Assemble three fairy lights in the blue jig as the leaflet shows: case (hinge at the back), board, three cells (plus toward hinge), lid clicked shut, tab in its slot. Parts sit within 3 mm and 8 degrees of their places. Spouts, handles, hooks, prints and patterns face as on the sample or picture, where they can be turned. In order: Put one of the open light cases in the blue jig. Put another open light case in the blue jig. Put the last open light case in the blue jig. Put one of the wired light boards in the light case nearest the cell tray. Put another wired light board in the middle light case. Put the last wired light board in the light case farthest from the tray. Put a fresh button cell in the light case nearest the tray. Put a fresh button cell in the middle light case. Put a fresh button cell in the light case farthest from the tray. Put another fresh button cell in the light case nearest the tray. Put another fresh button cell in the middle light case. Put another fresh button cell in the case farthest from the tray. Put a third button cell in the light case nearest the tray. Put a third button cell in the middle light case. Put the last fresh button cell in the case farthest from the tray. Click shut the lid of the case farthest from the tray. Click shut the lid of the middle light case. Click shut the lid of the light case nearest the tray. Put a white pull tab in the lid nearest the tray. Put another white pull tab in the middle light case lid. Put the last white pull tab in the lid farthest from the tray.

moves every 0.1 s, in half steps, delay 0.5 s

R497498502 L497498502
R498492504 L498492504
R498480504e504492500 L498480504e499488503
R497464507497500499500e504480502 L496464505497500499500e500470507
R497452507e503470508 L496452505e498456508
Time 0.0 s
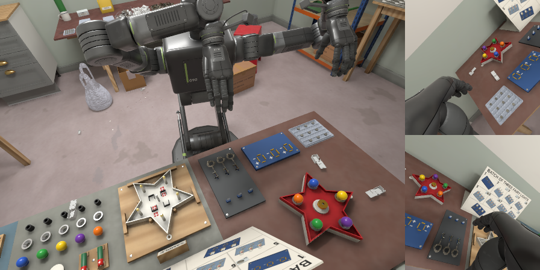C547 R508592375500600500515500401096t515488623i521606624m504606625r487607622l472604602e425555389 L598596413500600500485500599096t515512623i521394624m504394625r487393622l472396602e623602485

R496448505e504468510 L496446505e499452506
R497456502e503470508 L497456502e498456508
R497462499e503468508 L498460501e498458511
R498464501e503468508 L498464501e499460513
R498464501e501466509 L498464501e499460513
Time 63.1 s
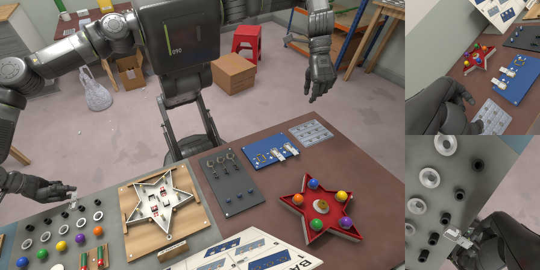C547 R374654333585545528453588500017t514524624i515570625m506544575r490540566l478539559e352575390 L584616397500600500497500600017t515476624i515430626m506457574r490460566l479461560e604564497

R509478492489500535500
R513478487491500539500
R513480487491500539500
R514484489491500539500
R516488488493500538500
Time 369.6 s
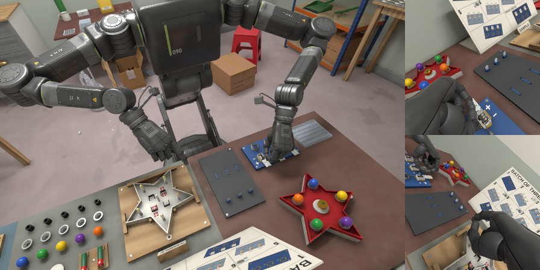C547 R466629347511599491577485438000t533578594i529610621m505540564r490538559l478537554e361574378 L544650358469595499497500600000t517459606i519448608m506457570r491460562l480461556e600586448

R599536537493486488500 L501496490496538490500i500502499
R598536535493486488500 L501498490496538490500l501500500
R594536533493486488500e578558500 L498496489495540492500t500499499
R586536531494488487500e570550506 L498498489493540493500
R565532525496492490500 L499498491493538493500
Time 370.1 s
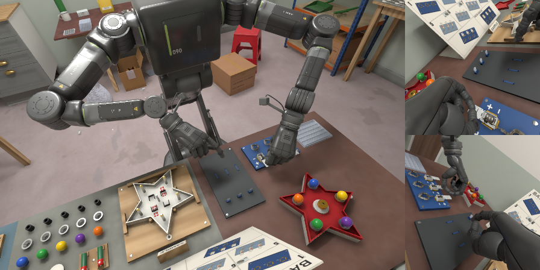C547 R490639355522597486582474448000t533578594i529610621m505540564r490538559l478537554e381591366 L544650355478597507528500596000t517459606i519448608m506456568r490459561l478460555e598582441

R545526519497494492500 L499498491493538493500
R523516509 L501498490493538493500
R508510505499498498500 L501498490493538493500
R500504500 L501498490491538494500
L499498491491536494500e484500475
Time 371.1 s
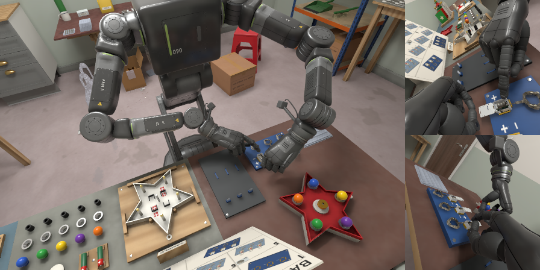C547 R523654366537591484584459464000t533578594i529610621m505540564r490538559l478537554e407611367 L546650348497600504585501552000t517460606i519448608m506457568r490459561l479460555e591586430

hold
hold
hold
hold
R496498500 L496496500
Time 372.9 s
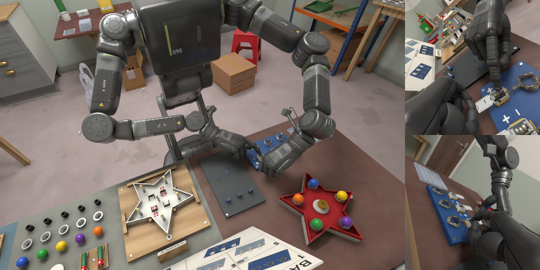C547 R525656365537591484584459464000t533578594i529610621m505540564r490538559l478537554e408612367 L546656347500600500593500538000t517460606i519448608m506457568r490459561l479460555e586589425

L496480509
Ri500499501 L496480509
L494480513
L492482517
L492486517
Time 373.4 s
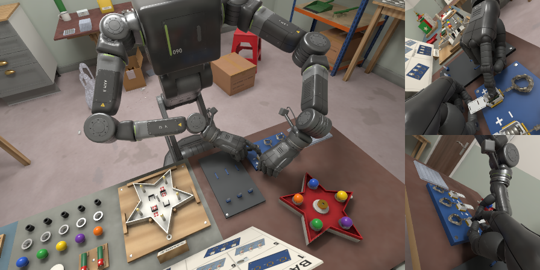C547 R525658364538591484584459464000t533578594i529610621m505540564r490538559l478537554e409613368 L545657349500600500593500538000t517460606i519448608m506457568r490459561l479460555e588590427

L492490517e510490508
L493494516e508492509
Ri499498501 L495498515t502489494i503509493m500500501e505496508
L495500510t503481487i504517486m500500499r500499499l500500499
L495500508t504477482i505521482m500499498r500499498l500499498
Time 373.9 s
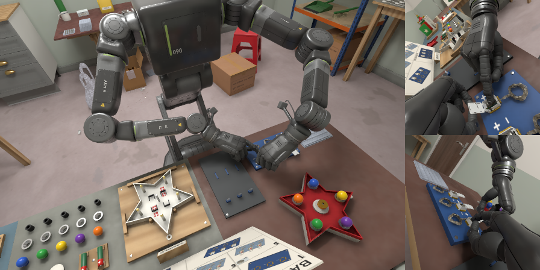C547 R525658364538591484584459464000t533578594i529611621m505540564r490538559l478537554e409613368 L544652352500600500593500538000t517460606i519448608m506457568r490459561l479460555e590588430

R497496502i500499500 L496500505t504476482m500500497r500499497
R492492505 Lm500500497l500499498
R484486512 L498498504m500500497r500499498l500499498
R475482520 Lt504480484i505519484r500499497l500499498
R465476527 L495498508t503484488i504515488m500500497l500499498
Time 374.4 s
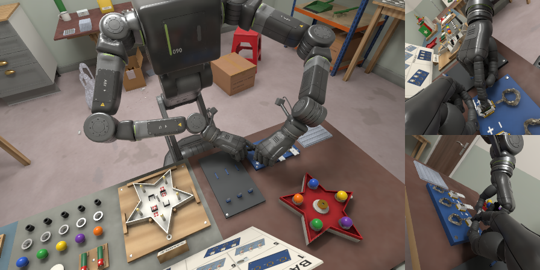C547 R525658364538591484584459464000t533578594i529610622m505540564r490538559l478537554e409613368 L542652356500600500593500538000t517459606i519448608m506457568r490459560l478460555e592586432

R458472531e464488499 L495498510t502489491i503511491m500499497r500499498l500499498
R462472529 L495498510t502493495i502507495r500499498l500499498
R470478524 L496498509t501499498i501502498m500499497r500499498
R482486513500498500500 L496498512t500502500i501498500m500499499
L494500513m500500503r500500502l501502502
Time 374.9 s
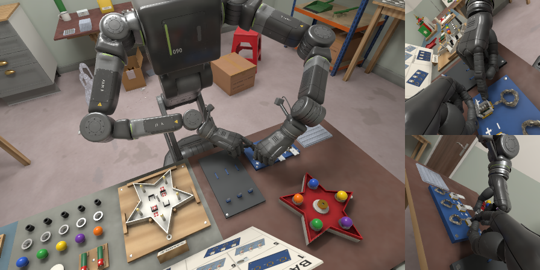C547 R522656366537591484584459464000t533578594i529609622m505540564r490538559l478537554e406613368 L542652356500600500593500538000t517458605i519449607m507456564r490458557l478458552e592586433

R498498501 L494502513t500501500m500501506r500501504l501502504
L494504513t501496497i501504497m500501506r500502505l501502504
L495506510t502487491i502512491m500501504l501501503
L497506507t504480485i504518485m500500501l501501501
L498508504t503484489i503514489m500500497r500499497l500499498
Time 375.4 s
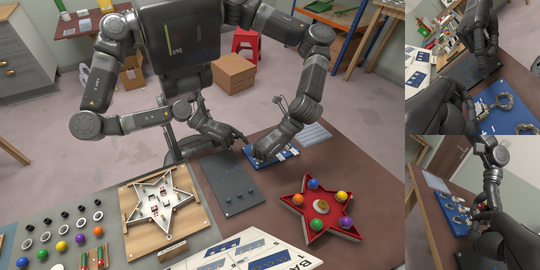C547 R514650373538591484584459465000t533578594i529609622m505540564r490538559l478537554e398611369 L541652359500600500593500538000t517460605i520448607m507455560r490456554l477457549e593586434

L499510503t503488493i503511493m500500497r500499497l500499498
L499512503t502493496i502507496m500500497l500499498
L501514502t501498499i501502499m500499497r499499498l500499498
L501518502t501503501i501498502r499499498
L501518502i501497502m500499500r500499499l500500499
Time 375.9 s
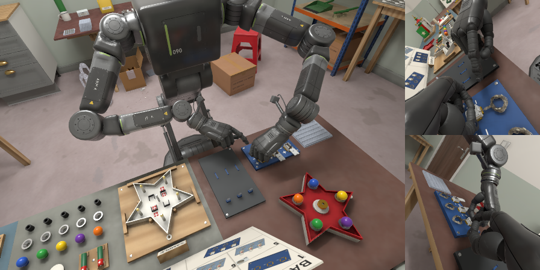C547 R514650373538591484584459465000t533578594i529609622m505540564r490538559l478537554e398610368 L540654361500600500593500538000t517459603i520449606m507456566r490458559l479459554e594587436

Lm500500503r500501502l501501502
Lt501497500i501502500m500501505r500501504l501502504
L502508506t502488495i502510495r500501504
L502500506t504480488i503517488r500500501l500500501
L503490501t504479487i503519487m500500499r500500499l500499499
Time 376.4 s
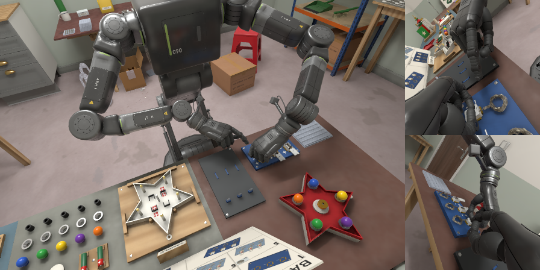C547 R513650373538591484584459465000t533578594i529609622m505540564r490538559l478537554e398610368 L540655361500600499593500538000t517459603i520449605m507455561r490457555l478457550e594588436

L505484492t505479486i505519486m500499498r500499498l500499498
L508476479t505479485i505520485m500499498r500499498e496484486
L510474470i505520484m500499498
L508480479t505478484
Lt505480485i505519485m500500498r500499498l500499499
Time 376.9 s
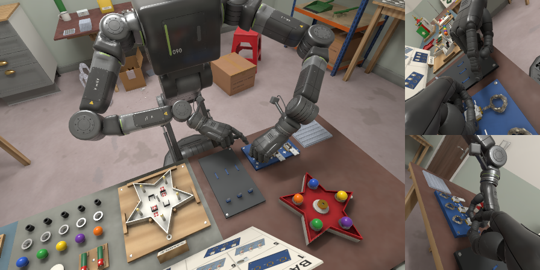C547 R514650373538591484584459465000t533578594i529609622m505540564r490538559l478537554e398610368 L540654361500600500593500538000t517459603i519448605m507456566r490458559l478459554e594588436

Lt504484489i504515489m500499497l500499498
Lt503489492i503511492r500499498
L500498500t502494495i501507495m500499497r499499498l500499498
L502494492t501499498i501502498r499499498
L503490486t501502500i500499500m500501500r500500499
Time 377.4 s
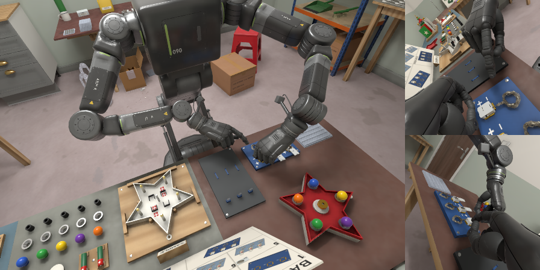C547 R514650373538591484584459465000t533578594i529609622m505540564r490538559l478537554e398610369 L542650356500600500593500538000t516458605i519449607m507455563r490457556l478458552e593585432

L502490489i497498501m500502504r500501502l501502502
Lm500502506r500502504l501502504
Lm500501506r500502505l501502504
Lt501491495i501508494m500501505r500501504l501501504
Lt503483488i504516487m500500502r500500502l501501502
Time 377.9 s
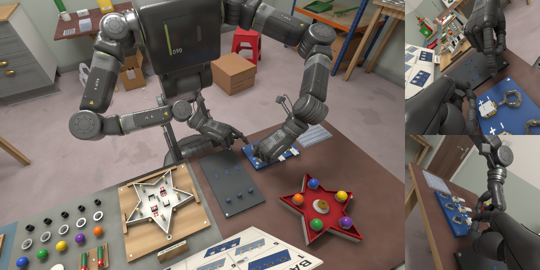C547 R514650373538591484584459465000t533578594i529609622m505540564r490538559l478537554e398610369 L543649355500600500593500538000t517459605i523450606m507454559r490456554l477457549e592585432

Lt504481486i505517486m500499498r500499498l500499499
R501498502 L501498502t503486490i504513490m500500497l500499498
R516500499 L512500500t502490494i503509494m500500497
R537500498 L525500498t501495497i502505497m500500497r500499498l500499498
R564500497 L545502496t500500499i501500500r500499498
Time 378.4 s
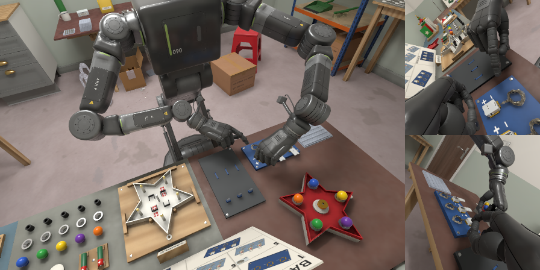C547 R514650373538591484584459465000t533578594i529609622m505540564r490538559l478537554e398610369 L543648354500600500593500538000t517459604i520449606m507456567r490458559l478459554e592585431

R588502497e588512489 L559506496t500503501i501498501m500499498r500499498l500499498
R583506497e585508492 L559508496m500500501r500500501l501501501
R566510499 L550508497m500500503r500501503l501502502
R535510499 L529508498500500500500t501491495i500508495m500501505r500502504l501502504
R512506500 L512504500t503482488i503516488l501501502
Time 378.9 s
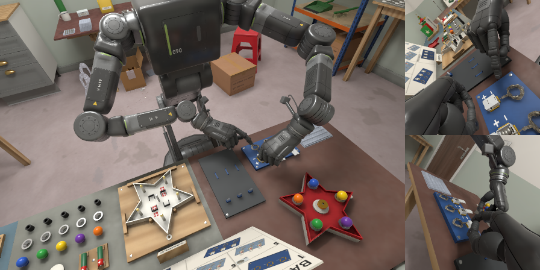C547 R519650372537591484584459464000t533578594i529609622m505540564r490538559l478537554e402611368 L547649353500600500593500538000t517459604i521449606m507456563r490457556l478458551e592585431

R498504501 Lt504478484i504519484m499500500r499500500l500499500
L498498501t504483488i505515488m500500497r500499497l500499498
R498498501 Lt503488492i504511492
Lt502492495i502508495m500500497l500499498
Lt501497498i502503498m500499497r500499498l500499498
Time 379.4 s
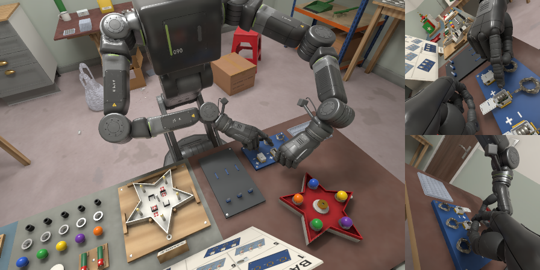C547 R536653371537592484584460465000t533578594i529609622m505540564r490538559l478537554e420614367 L560652352500600500593500538000t517459604i520449606m507456566r490458559l478460553e592587433

R500500500 L497504502t501502501i501498501r500499498
R502504496 L497510502500498500500m500499500r499499499
R506510494500498500500 L498516501t500502501m500500503r500501502l501501502
R507514493 L498520501t500497498i500503498m500501505r500501504l501502504
R507514496 L497520502t502487492i502512492m500501505r500501504
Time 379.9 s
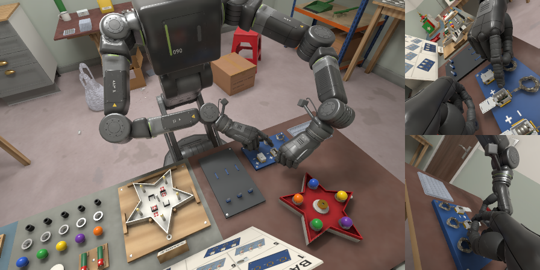C547 R536653371537591484584459465000t533578594i529609622m505540564r490538559l478537554e421615367 L560652352500600500593500538000t517458604i519449606m507456563r490457556l478458551e592587433

R504512495 L496514505t504480485i504519485m500500502r500500501l500500501
R502506499 L494506509t504482487i505517487m500499498r500499498l500499498e503496505
R498502501 L494500513t503486490i504513490m500500497
L493490511t502490494i503509494m500500497r500499498l500499498
R497500499 L495486510t501495497i502505497m500500497r499499498l500499498
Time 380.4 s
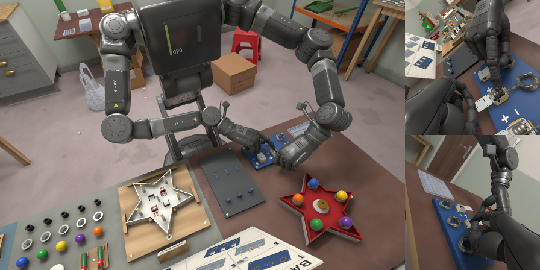C547 R538656370537591485585460465000t533578594i529609622m505540564r490538559l478537554e422615368 L560656352500600500592500539000t517459604i520448606m507456565r490458558l478459553e592589433

L496480509t501500499i502500500r499499498
L495478510t500503501i501497501m500499498r500499498
R498500501 L493478511m500500502r500501501l501501501
L492482514m500501504r500502503l501501503
L491488515t502492495i501508495m500501505r500502504l501502504
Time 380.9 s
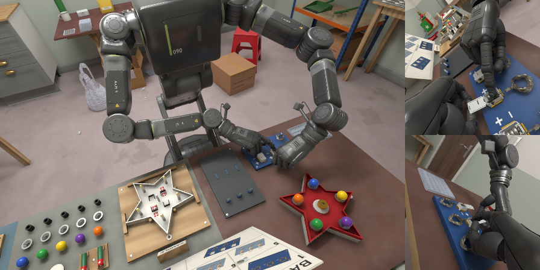C547 R539658370538591485585459465000t533578594i529610621m505540564r490538559l478537554e422616368 L559657355500600500592500539000t517458604i519449606m507455563r490457556l478458551e593589434

L490492518t503482488i503517488
L492496517t500501502i498499502m500501510r500502508l501502507
Ri500498501 L491498515t500501503i496498503
L493500511t501500503r500501506
R498498501 L497500507t502495497i501505496m500499501r500500501l500500501
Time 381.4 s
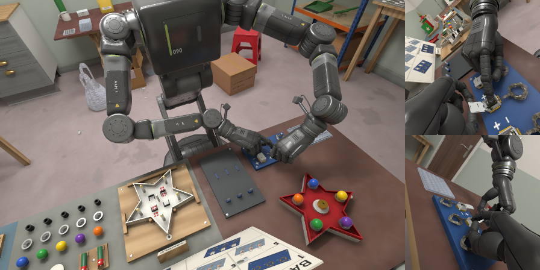C547 R539658369538591485584459465000t533578594i529611621m505540564r490538559l478537554e422616369 L557652358500600500592500539000t517461605i521446607m507456564r490458557l478459552e595586437

R495494503i500497501 Lt503485490i503514489m500500497r500500498l500500498
R492490505 L497498502t503483487i503517487r500500497l501500497
R483486511i499497501 L495498503t503488492i502512492m500500497r500500497
R474482519i499500500 L496496505t502493495i502508495m500500497r500500497l501499497
R464478525i500501499 L495496508t501498498i501503498m500500497r500500497
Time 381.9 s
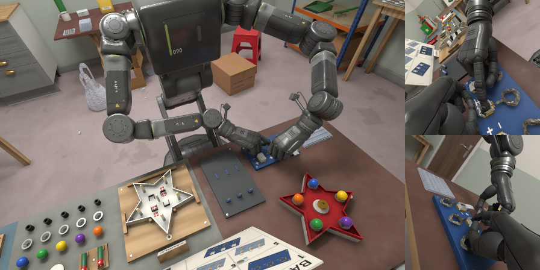C547 R539658370538591485584459465000t533578594i529611621m505540564r490538559l478537554e422616369 L556652361500600500592500539000t517460606i520447608m507457574r490460566l479461559e597586440

R458472531 L494498509t501502500i500499500m500500497r500500497l500500498
R460472527e471490495 L494498509t501502500m500500497r500499497l500500498
R467476523i500501500 L495498510i501499500m500500497r500499498l500499498
R481486514 L494498513m500499499r500498499l500499500
L494500513t502492495i502507495m500500501r500499501
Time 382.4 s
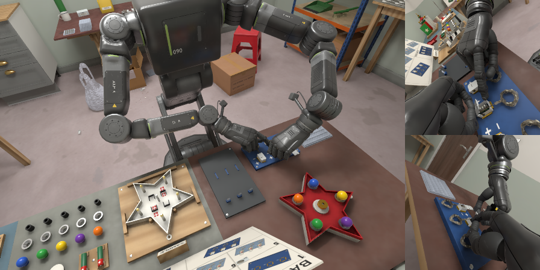C547 R535656372538591485585460465000t533578594i528608622m505540564r490538559l478537554e420616368 L556652362500600500592500539000t517458605i519449607m507457570r490460562l479461556e597586441

R498498501 L494502513t503483489i503515489m500500501
L493504511t504479485i503518485m500500499r500499499l500500499
L494504509t503484489i500513491m500500497r500499497l500499498
L494506506t503489493i502510493
L498508504t503493495i502507495m500500497r499499498l500499498
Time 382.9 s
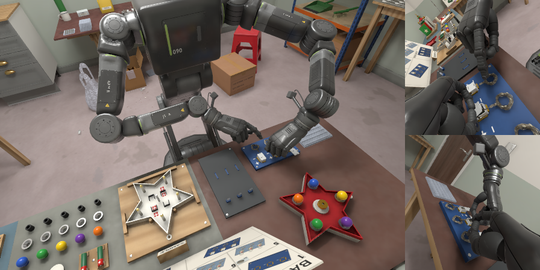C547 R527650378538591485585459465000t533578594i529610621m505540564r490538559l478537554e413615368 L554652365500600500592500539000t517461605i520447607m507456566r490459559l479459553e598586443

L498510504t502498498i501502498m500500497r499499498l500499498
L498512504t502503501i501497501r499499498
L498514504t502503502m500499499
L498516504t501503502i500497502m500499502r500501502l501501502
L498516504m500500504r500501503l501502503
